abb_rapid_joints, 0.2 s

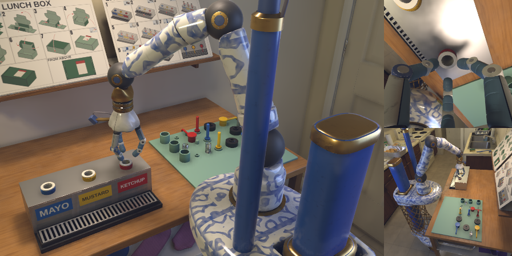R joints -10 21 32 110 -13 52 108, 394 248 162, 0 1 -100, 50 -87 -1, 36, tips 0 -26 147, 23 13 146, -23 13 147. Torso joints 577. Base. Camera -550 630 790, 73 -49 -47, -54 -84 2
MoveAbsJ [-9.6,20.6,32.0,110.5,-13.0,52.3,108.2], vmax, fine, tool0;
g_MoveTo 35.9;
Set_thumb [0.0,-25.9,146.8];
Set_index [22.5,12.9,146.4];
Set_middle [-22.6,12.7,146.6];
Set_torso [577.2];
Set_base [0.0,0.0,0.0];

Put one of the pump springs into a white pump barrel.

MoveAbsJ [-6.2,18.0,31.8,111.7,-11.1,53.2,104.2], vmax, fine, tool0;
g_MoveTo 35.6;
Set_thumb [0.0,-25.3,146.9];
Set_index [22.1,12.9,147.0];
Set_middle [-22.2,12.4,146.7];
Set_base [-0.1,-0.2,0.0];
